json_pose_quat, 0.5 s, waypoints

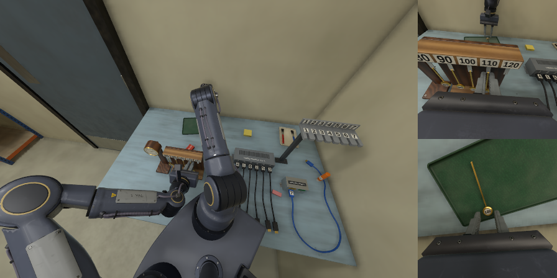R 475 -633 32, 1 -1 -100, 90 43 1, 31. L 270 -248 138, 40 -78 -47, -89 -46 0, 7. Base. Head -53 53. Camera 18 -61 740, 37 -48 -80, -79 -61 0
{"right": {"position": [0.475, -0.633, 0.032], "rotation": [0.009, 0.533, 0.846, -0.003], "gripper": 0.031}, "left": {"position": [0.270, -0.248, 0.138], "rotation": [0.267, 0.732, -0.446, 0.439], "gripper": 0.007}, "base": [0.000, 0.000, 0.000], "head": [-0.917, 0.924]}

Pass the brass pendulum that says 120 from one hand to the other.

{"right": {"position": [0.477, -0.634, 0.016], "rotation": [0.011, 0.538, 0.843, -0.003]}, "left": {"position": [0.270, -0.248, 0.137], "rotation": [0.266, 0.732, -0.446, 0.440], "gripper": 0.016}, "base": [0.000, 0.000, -0.001], "head": [-0.915, 0.923]}
